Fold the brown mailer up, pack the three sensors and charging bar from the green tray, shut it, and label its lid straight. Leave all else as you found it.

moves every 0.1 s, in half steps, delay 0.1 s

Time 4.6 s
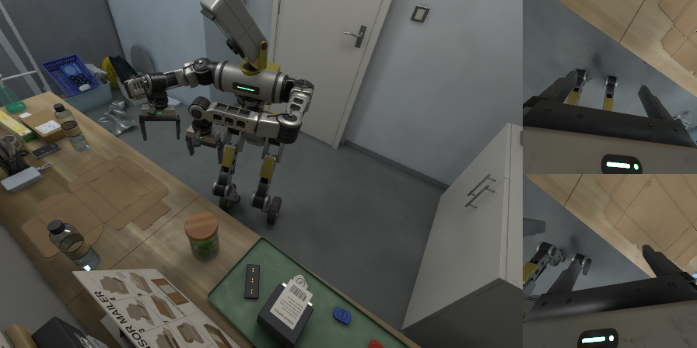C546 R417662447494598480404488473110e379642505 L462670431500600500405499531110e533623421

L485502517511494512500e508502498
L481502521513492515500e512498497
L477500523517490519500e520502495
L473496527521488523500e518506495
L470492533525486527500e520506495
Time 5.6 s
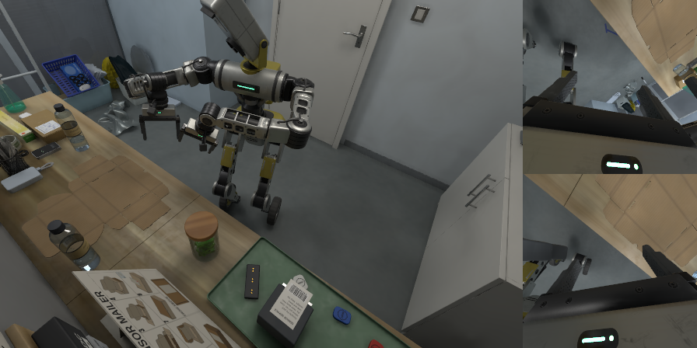C546 R418662447494598480405488473110e379641506 L448665445458585531410456500110e542626419

L463440526548470534500e536512494
Re502508496 L469434517552468534500e538514496
L472424503556464535500e540510496
L478420491558462533500e544512498
L485414477560462533500e540516500
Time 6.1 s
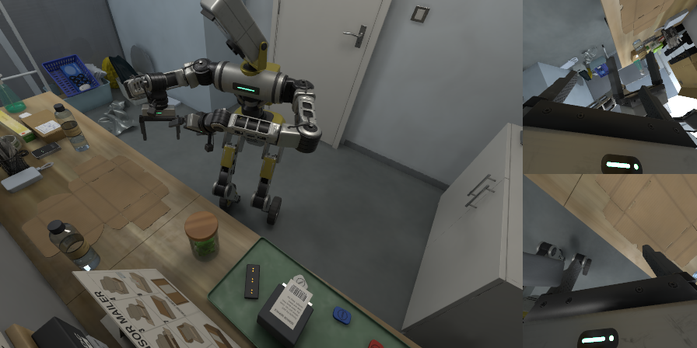C546 R417662447494598481404489473110e379642505 L439649451425548544434442452110e552629418

L492414462564460533500e538520502
L502416448566458533500e542516502
Re500502500 L511420435568458533500
L518428423572458531500
L530434415576458531500
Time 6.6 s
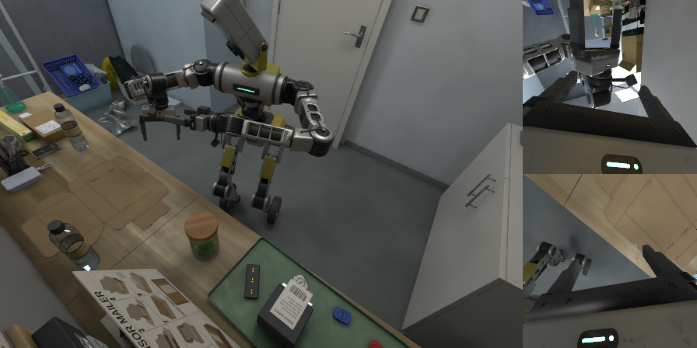C546 R417662447494598481404489473110e379643505 L438627439403500525476472407110e563633419

L538452408579458528500
L546466404583460528500e526510507
L552482403585460528500e524506505
L558498407585462528500e522508505
L560516413583462528500e518512505
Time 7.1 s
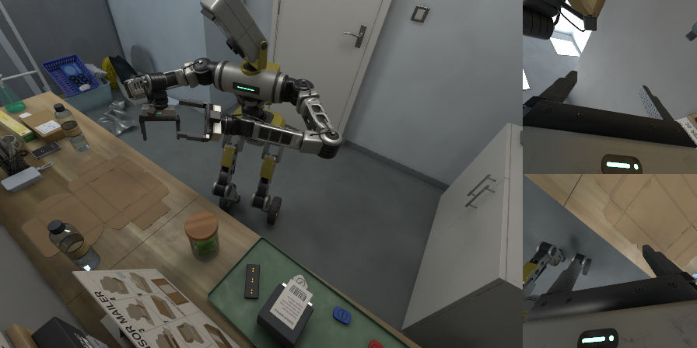C546 R417662447494598480404488473110e379642505 L449615415407474474512545411110e571636420

L562532421581462528500e512514505
L565546433579464526500e512510505
L566558445575464525500e514506503
L564562457569464521500e508510504
L565564469561464519500e506508504
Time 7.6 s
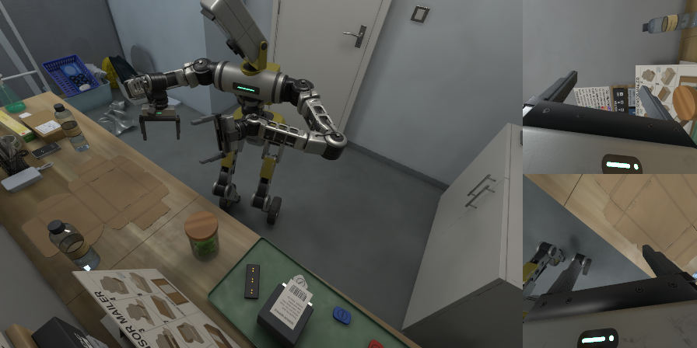C546 R417662447494598480404488473110e379642505 L466624395429490430514595473110e576638422

L563564481555464515500e504508504
L560562489551466512500e506506502
L556558495545468510500e504504502
L552554502536472508500e504506504
L546544506530474507500e504504502
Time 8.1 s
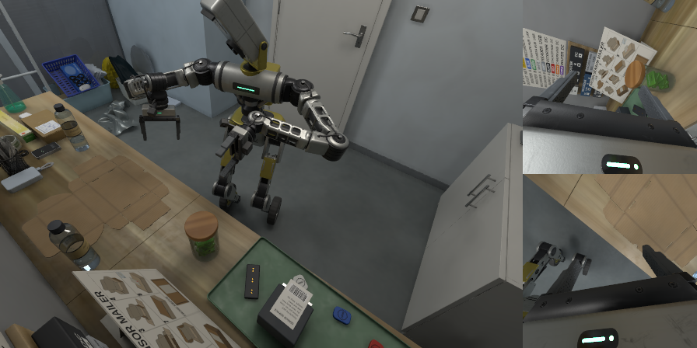C546 R417662447494598481404489473110e379642505 L483641390454523414500597525110e578640423

L540538506524478503500e502504502
L532528507520482501500e502498500
L526522507516486501500
L518516505510490502500
L510510504506494500500
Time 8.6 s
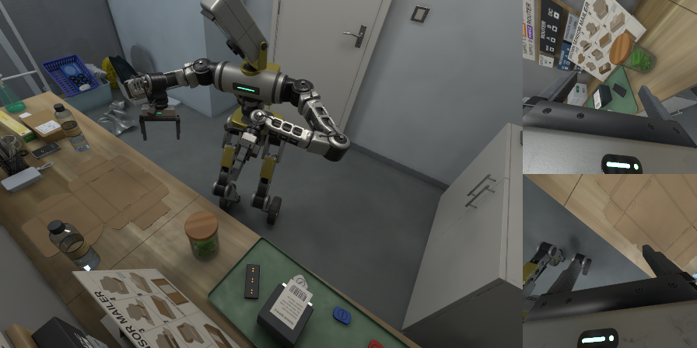C546 R417662447494598480404489473110e379642505 L493651392469540414490589545110e579641424

hold
hold
hold
hold
B500500497
B500500491
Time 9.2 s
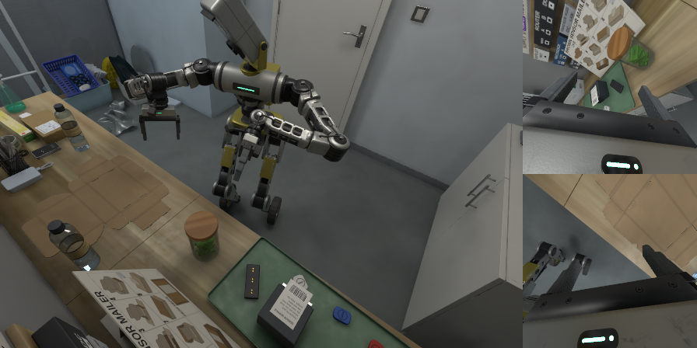C546 R417662447494598480404488473110e379642505 L494652392471542414488587547110e579641424

B500500483
B500500476
R498500502 L498500500 B500500470
B500500464
B500500458
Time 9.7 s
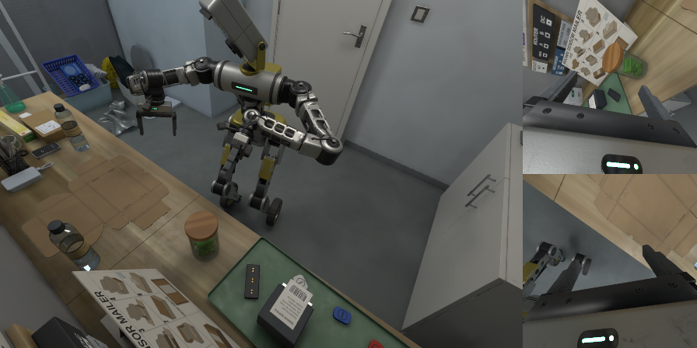C546 R411662454492598481403488481110e378642514 L483652394464542417492587548110e572641419

B500500452
B500500446
B500500441
B500500436
L498500500 B500500432
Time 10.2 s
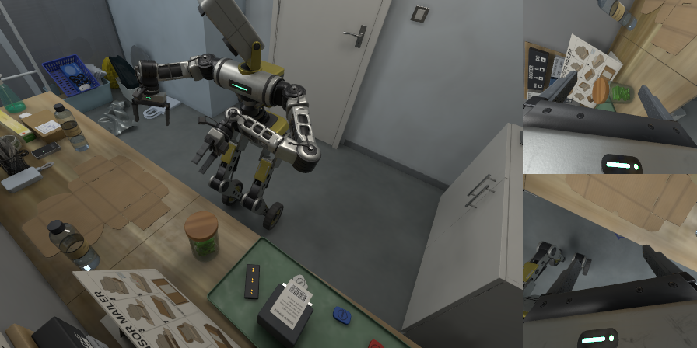C546 R400662474489598483401489500110e379642538 L458652401449542425502587548110e551641408

B500500428
R500500502 B500500424
B500500421
B500500419
B500500417
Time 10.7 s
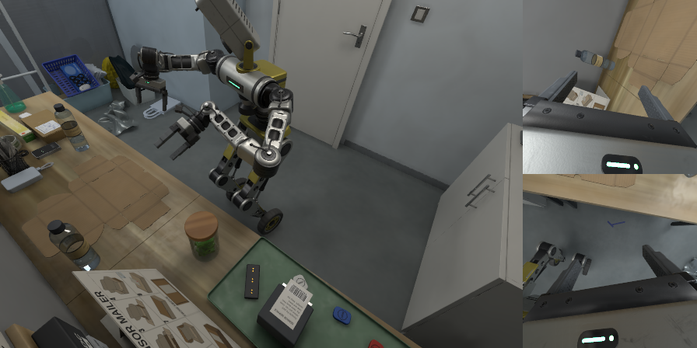C546 R391662506484598487405489528110e388642573 L426652419430542443515587546110e518641400

B500500416
B500500415
B500500415
B500500415
B500500416
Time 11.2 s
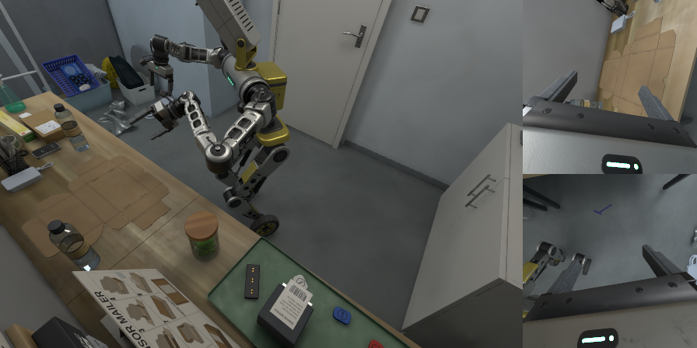C546 R392662543481598492418489557110e410642607 L397652449415542468529587539110e479641402

B500500418
B500500420
B500500422
B500500425
B500500429
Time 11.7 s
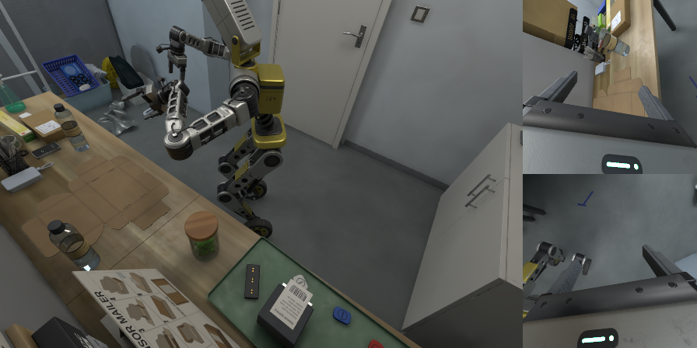C546 R403662576479598498439489579110e440642632 L380652485410542495539587528110e444641416

B500500433
B500500438
B500500443
B500500448
R498500500 B500500453
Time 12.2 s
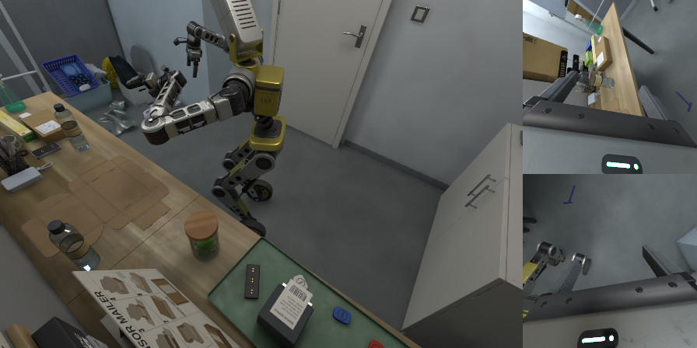C546 R419662599480598503460489591110e469642645 L375652515411542516545587518110e420641434

L502500498 B500500459
B500500465
R500500498 B500500472
B500500479
B500500486
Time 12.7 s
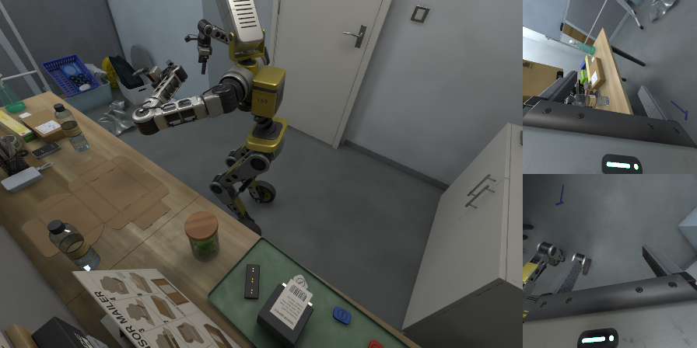C546 R430662610480598506472489595110e487642649 L376652533414542528547588512110e408641447

R498500498 L500500498 B500500492
B503500498
B513500500
B528500500
B542500500
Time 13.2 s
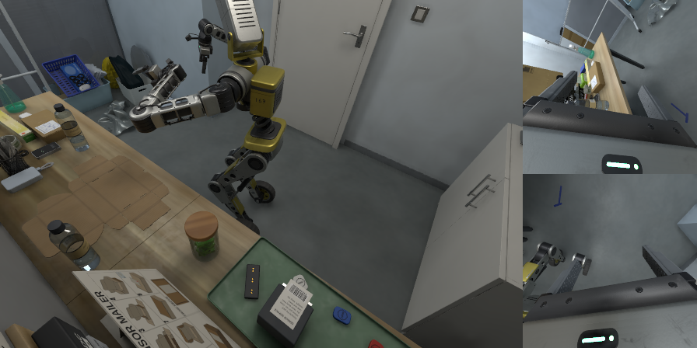C546 R428661612480598507474488596110e488642649 L373651536414542530547588511110e404641450

B552500500
B558500499
B561500499
B559500500
B553500500
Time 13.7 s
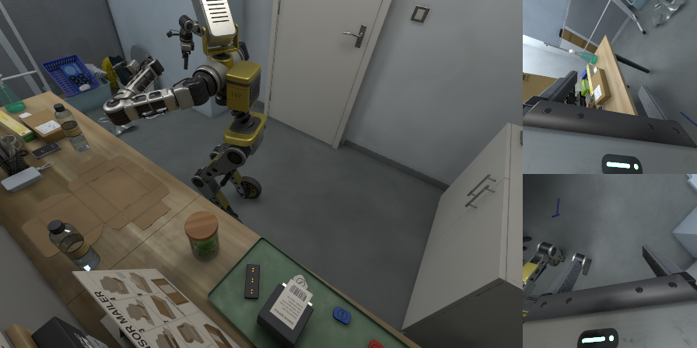C546 R400662622481598507474489596110e462642659 L345652546415543530547587511110e378641460

B544500500
B532500500
B518500500
B505500501
B499500506
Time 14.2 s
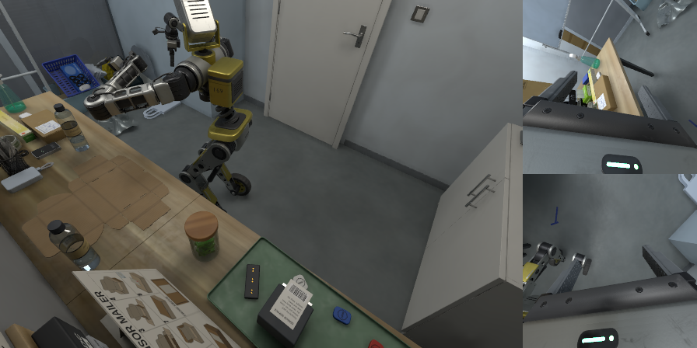C546 R383662628481598506474489596110e442642666 L327652552415543530547587511110e358641467

B499500514
R500500500 L498500500 B500500523
L498500498 B500500531
R500500498 B500500539
B501500546
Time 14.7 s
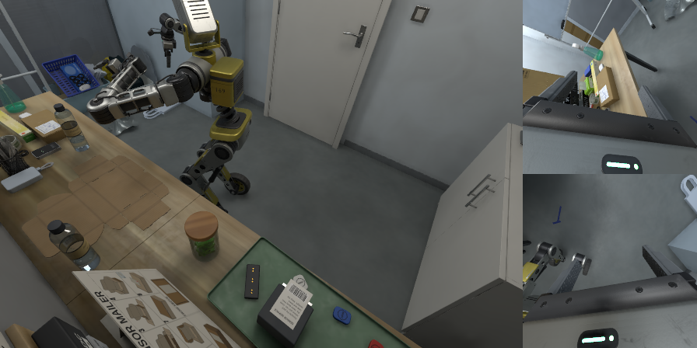C546 R377662622480598505467489594110e434642664 L327652541412542523546587515110e363641460

R498500500500498500500 B501500552
B501500558
L500500498 B500500564
R500500498 L500500498500498500500 B500500569
B500500573
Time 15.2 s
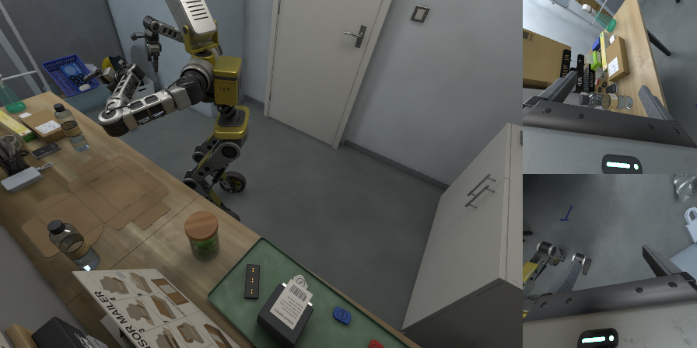C546 R360662602480598500447489584110e409642657 L329652513410542504542587524110e381641442

B500500577
B500500580
B500500582
B500500583
B500500583
